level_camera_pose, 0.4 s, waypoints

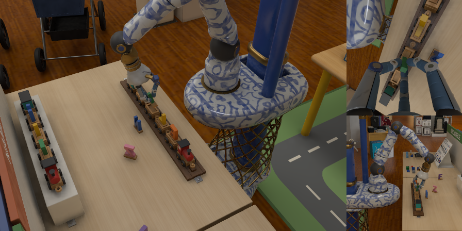R -90 870 1004, 31 95 3, -88 30 -36, 11, tips 0 -14 146, 13 7 146, -10 6 146. Base. Camera 1796, 0 70 72, 100 0 0
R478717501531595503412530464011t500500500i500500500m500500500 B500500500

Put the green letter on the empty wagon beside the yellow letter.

R477721502531595502412529463000t500503499i493497497m506497497
